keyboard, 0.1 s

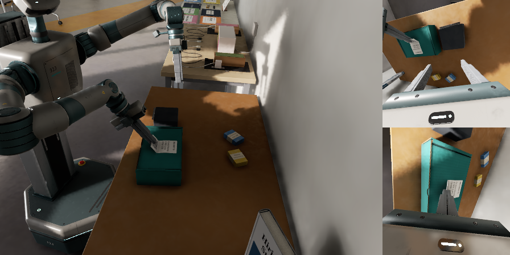R -117 680 832, 59 81 0, 81 -59 0, 0. L -23 537 1094, 12 93 -34, 5 34 94, 95. Base. Camera 787, 3 59 81, 100 -5 0

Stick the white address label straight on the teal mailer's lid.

R> x1
